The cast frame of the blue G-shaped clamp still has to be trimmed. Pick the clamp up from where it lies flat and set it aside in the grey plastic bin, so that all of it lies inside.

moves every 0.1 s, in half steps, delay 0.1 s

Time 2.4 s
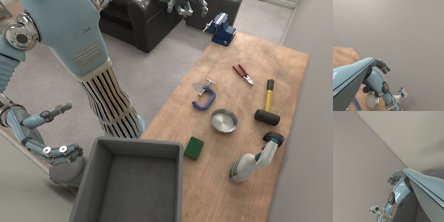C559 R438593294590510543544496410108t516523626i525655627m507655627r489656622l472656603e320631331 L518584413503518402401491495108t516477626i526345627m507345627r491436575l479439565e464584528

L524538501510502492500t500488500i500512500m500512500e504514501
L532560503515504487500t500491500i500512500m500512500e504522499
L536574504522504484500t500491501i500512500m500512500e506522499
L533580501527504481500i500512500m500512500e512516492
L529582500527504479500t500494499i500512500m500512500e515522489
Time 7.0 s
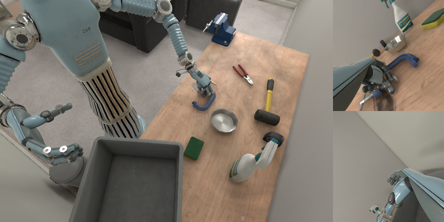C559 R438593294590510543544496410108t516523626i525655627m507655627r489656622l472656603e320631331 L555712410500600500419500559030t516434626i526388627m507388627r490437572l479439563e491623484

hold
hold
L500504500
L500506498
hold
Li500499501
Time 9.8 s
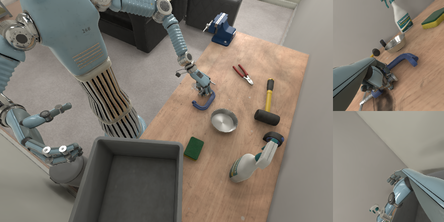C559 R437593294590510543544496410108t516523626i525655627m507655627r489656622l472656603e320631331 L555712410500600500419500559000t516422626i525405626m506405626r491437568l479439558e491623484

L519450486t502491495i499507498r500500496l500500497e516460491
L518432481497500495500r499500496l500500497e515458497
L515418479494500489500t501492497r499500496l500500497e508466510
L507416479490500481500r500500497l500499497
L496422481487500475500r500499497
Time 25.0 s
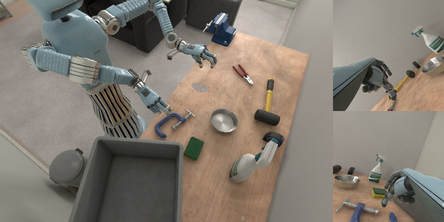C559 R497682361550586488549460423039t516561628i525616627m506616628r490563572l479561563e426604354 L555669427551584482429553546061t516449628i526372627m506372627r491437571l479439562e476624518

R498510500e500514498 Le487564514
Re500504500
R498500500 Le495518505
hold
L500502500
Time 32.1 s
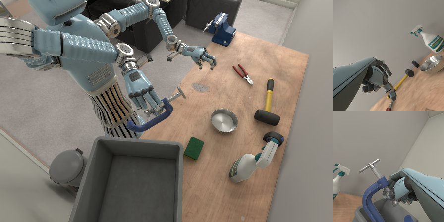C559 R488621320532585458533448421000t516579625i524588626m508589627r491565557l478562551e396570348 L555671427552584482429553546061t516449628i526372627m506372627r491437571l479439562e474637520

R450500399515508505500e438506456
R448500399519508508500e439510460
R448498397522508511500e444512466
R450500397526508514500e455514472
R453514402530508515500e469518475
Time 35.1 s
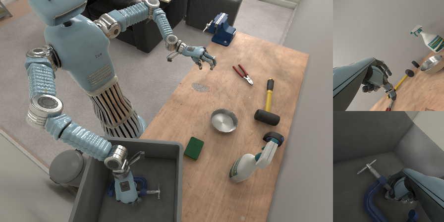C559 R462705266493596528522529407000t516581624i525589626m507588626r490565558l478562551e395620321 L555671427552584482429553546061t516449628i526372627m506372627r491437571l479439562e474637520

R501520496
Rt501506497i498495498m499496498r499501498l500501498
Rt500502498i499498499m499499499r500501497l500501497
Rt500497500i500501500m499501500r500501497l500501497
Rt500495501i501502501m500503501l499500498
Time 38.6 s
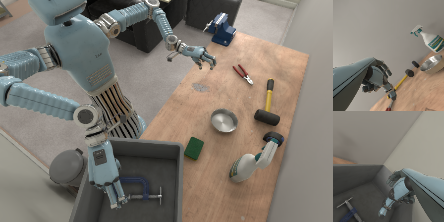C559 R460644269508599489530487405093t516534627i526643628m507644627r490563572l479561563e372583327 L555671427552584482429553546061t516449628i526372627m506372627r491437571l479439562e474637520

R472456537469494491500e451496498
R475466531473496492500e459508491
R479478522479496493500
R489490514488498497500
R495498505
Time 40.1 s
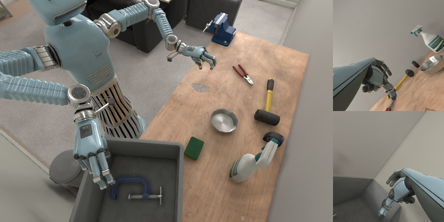C559 R453632277518591462532458415093t516534627i526643628m507644627r490563572l479561563e360581326 L555671427552584482429553546061t516449628i526372627m506372627r491437571l479439562e474637520

done
